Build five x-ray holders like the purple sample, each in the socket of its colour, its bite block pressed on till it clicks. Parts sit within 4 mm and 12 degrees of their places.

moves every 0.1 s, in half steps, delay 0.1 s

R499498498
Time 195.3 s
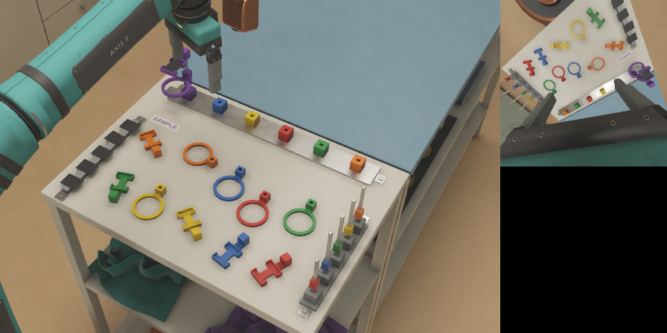C548 R477700486500600500439500580110

R503492494
R510480485
R530480463500496500500
R557490433500492500500
R583512405500486500500
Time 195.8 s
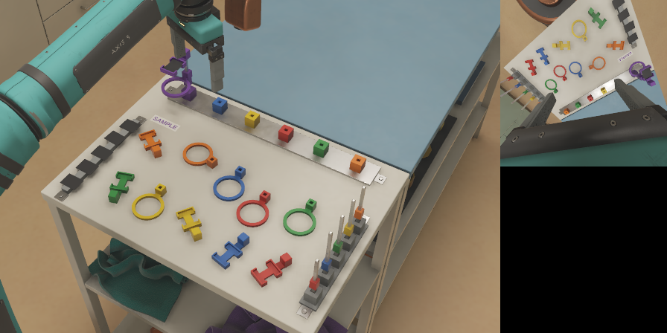C548 R478698484500600500439500579110

R599526388500484500500
R604536381500482500500
R606540377500482500460
R606542377499482498460
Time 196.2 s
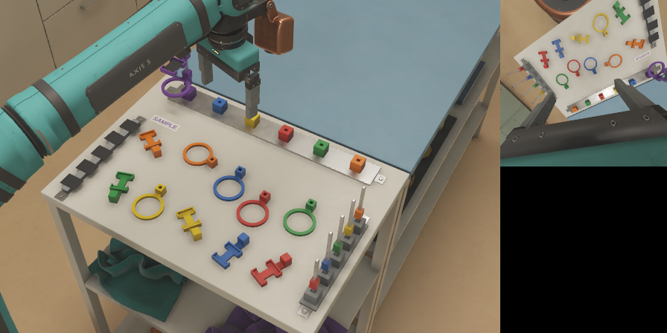C548 R494702467499600500432499574110

R607540379499482498460
R607540379499480498460
R607540379499480498467
R604546381499480498500
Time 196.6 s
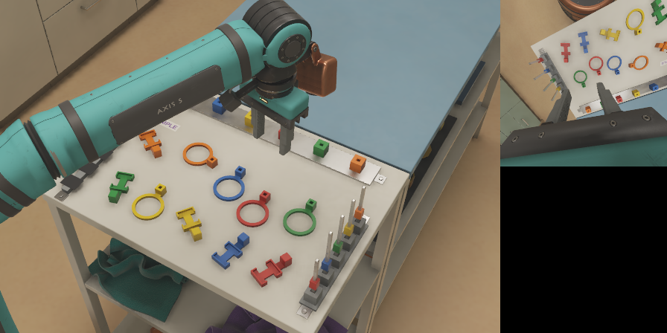C548 R516710443499600501423499564028

R597552389499482498500
R583564405499484498500
R565576427499486498500
R542588450499488498500
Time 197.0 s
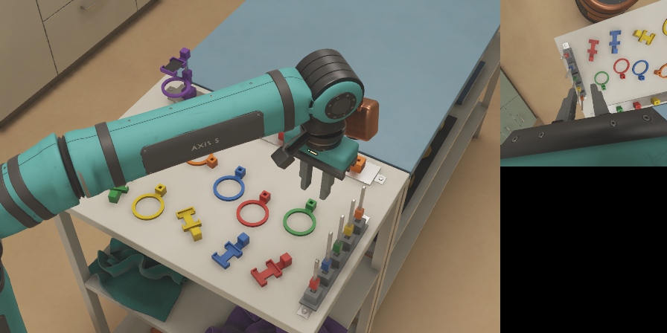C548 R531718427499600501418499557026

R522592473
R506590490
R499588498
R498580501
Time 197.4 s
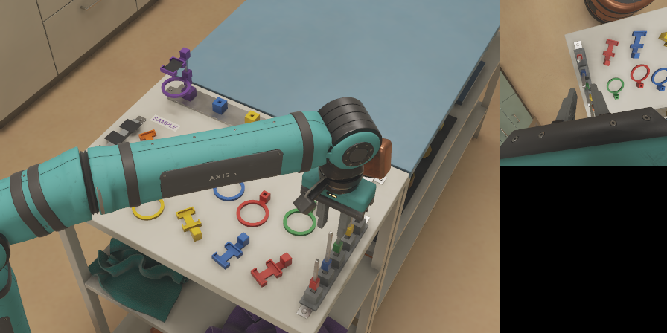C548 R536734420499600501415499552026

R498566501
R497544499
hold
R497504499
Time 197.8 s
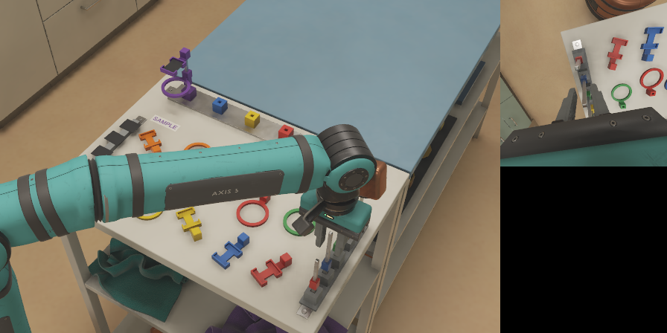C548 R537747420500600500415499552026

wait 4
R496496500
hold
hold
hold
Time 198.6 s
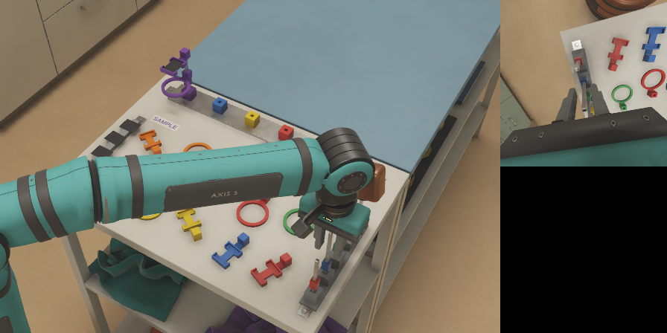C548 R536748420500600500415500552026

R498496501500500500473
hold
R498496501499498498500
hold
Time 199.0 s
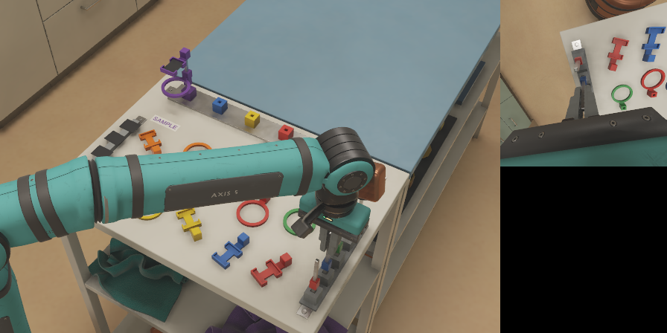C548 R536748420500600500415500552005

R496494502
R496480502
R498462501
R497436499
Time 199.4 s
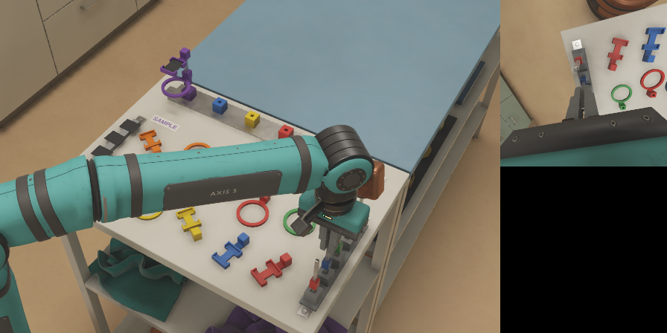C548 R536745420500600500414500552005

R496420502
R487422523
R475438547
R460462585
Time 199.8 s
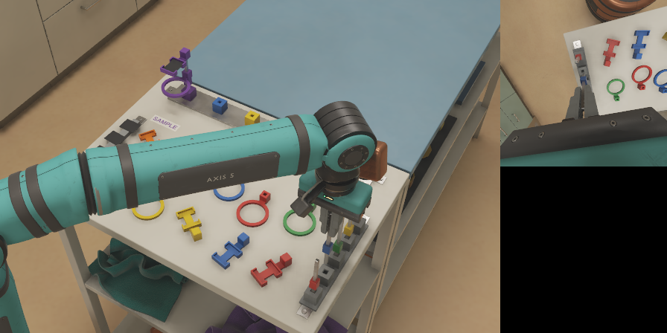C548 R535734422501600500414500552005

R446482615
R437494636
R433502642
R433506642
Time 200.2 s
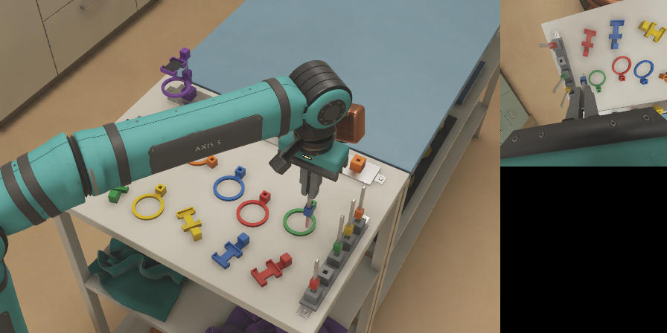C548 R527731442501600499414501552005

R434506644
R434506644
R433506645
R432506643
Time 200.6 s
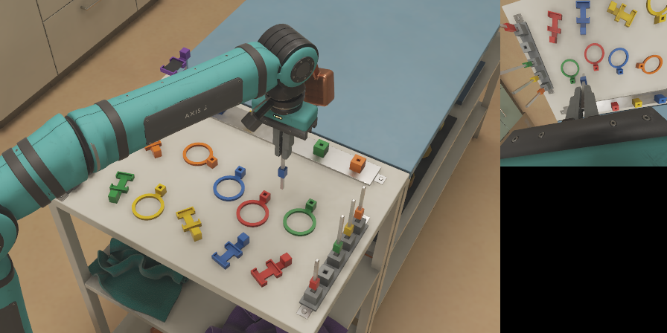C548 R515732467501600499414501552005

R434506644
R434506644
R434508644
R434508644
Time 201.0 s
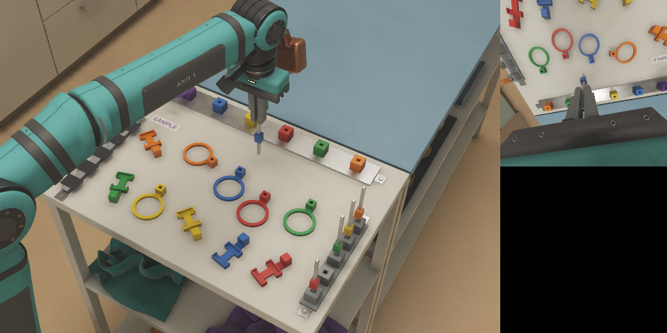C548 R504733492501600499414501552005

R435506641
R435506641
R437506641
R439510632
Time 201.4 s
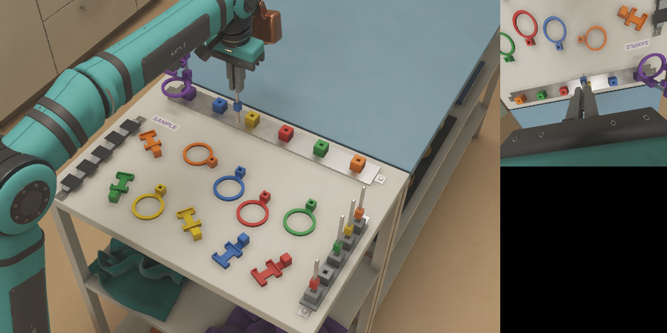C548 R493735517501600499414501552005

R445514618
R459518588
R474518557
R488512525501502502500
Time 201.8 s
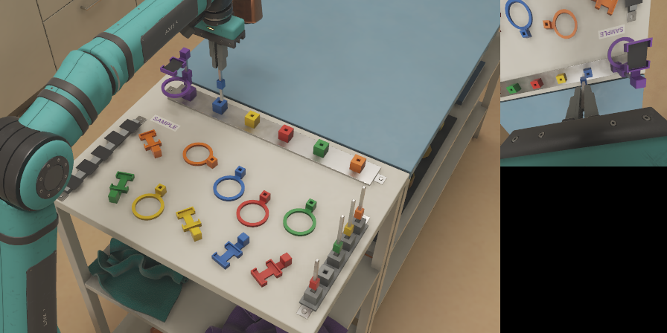C548 R484738537501600499414501552005

hold
R499500498
hold
hold
hold
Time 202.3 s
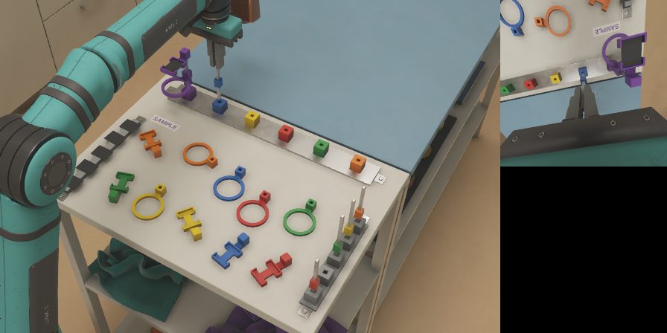C548 R483739539500600500415500552005

R501496497
R502496495
hold
R502496495
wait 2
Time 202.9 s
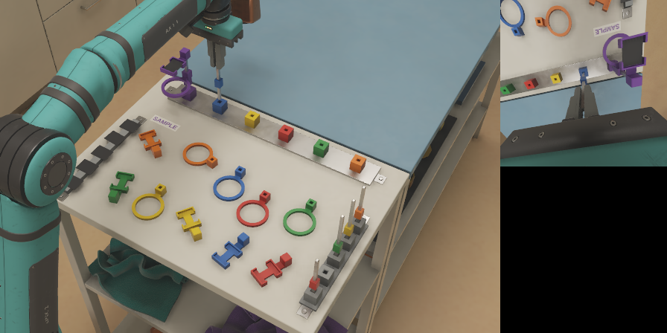C548 R483739539500600500415500552005

R501502497
R501506497
R499512498
R498516496
R498522496
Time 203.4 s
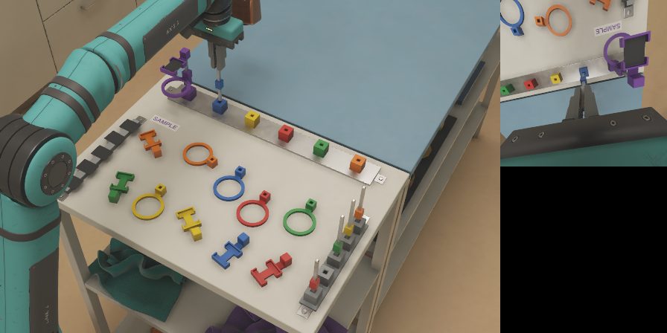C548 R483740539500600499415500552005

R500528496
R501530497
R501528497
R501516497
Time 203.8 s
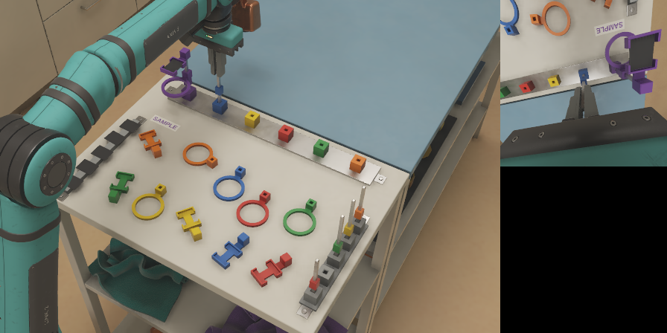C548 R483745539500600500415500552005

hold
hold
hold
R499498498500500500522
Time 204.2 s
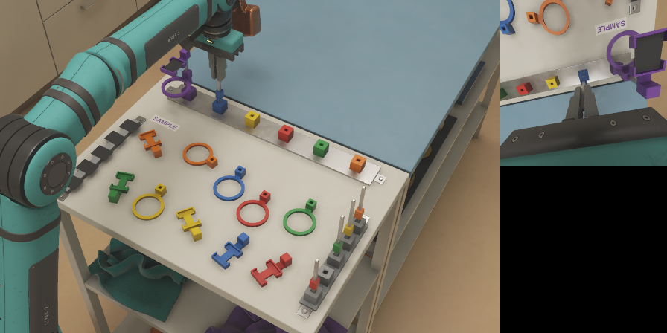C548 R483748539500600500415500552005

hold
hold
hold
R500486496
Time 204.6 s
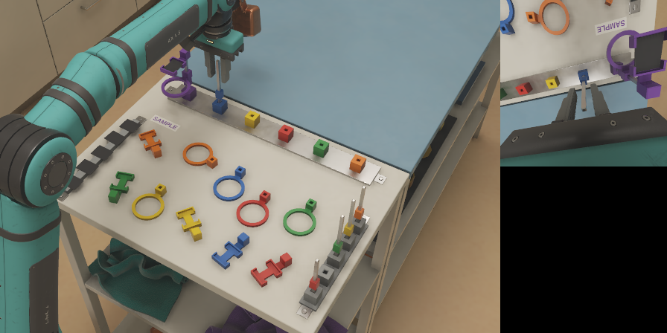C548 R483748539500600500415500552027

R500470496
R500438496
R499402498
R501382497
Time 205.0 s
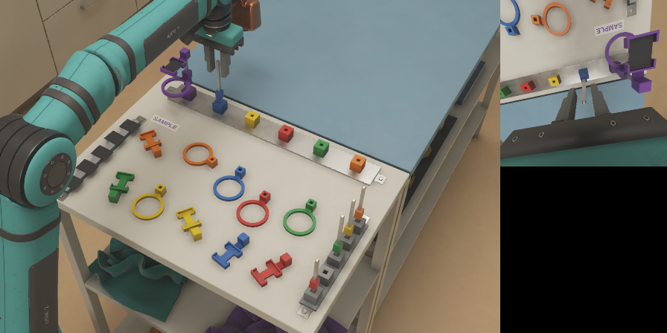C548 R483742539500600500415500552027

R503386494
R517410473
R537436442
R558458405
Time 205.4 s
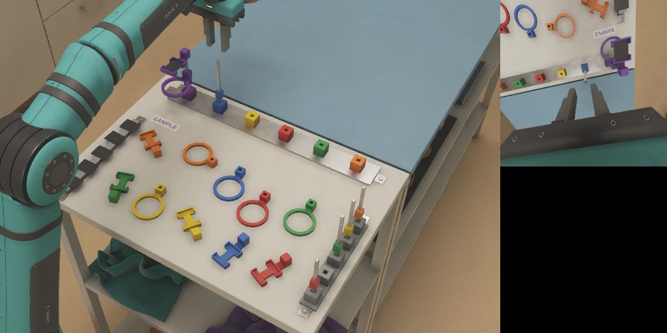C548 R485724537500600500415500552027

R576474380
R586486365
R591494360
R591496360
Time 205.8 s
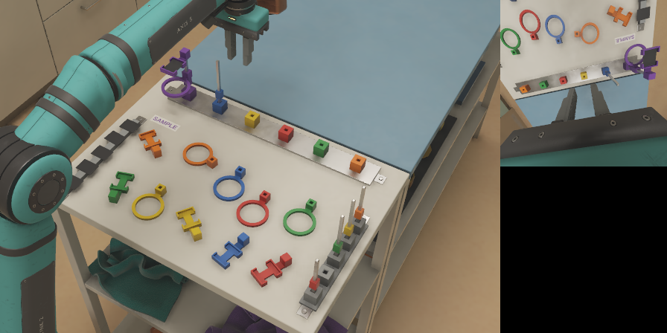C548 R500720514499600500415499552027

R591496360
R591496360
R593494360
R593496360
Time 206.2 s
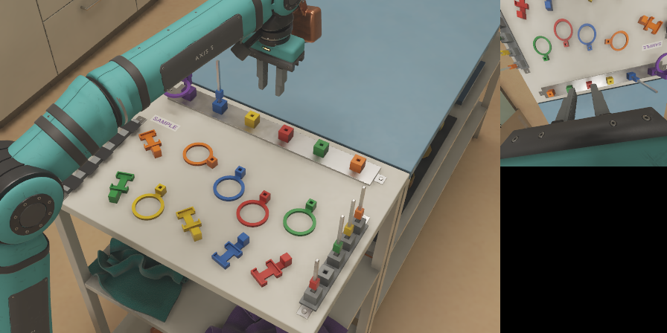C548 R514719493499600500415499552027

R593496360
R591496360
R591496360
R590500363
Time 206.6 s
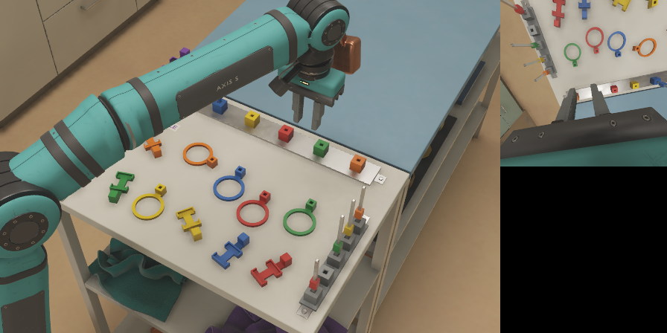C548 R530719469499600501415499552027

R588508369
R578526383
R563548405
R540570435
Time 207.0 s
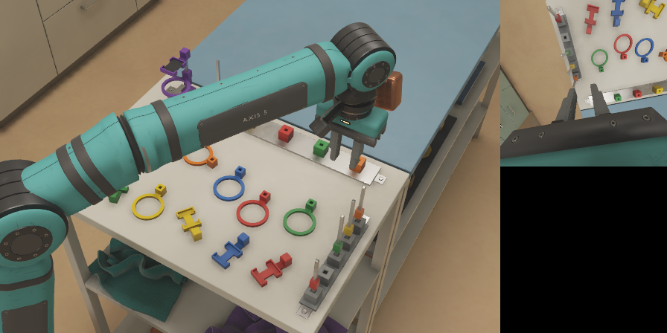C548 R545721447499600501415499552027

R521582464
R508588485
R501588497
R498580501
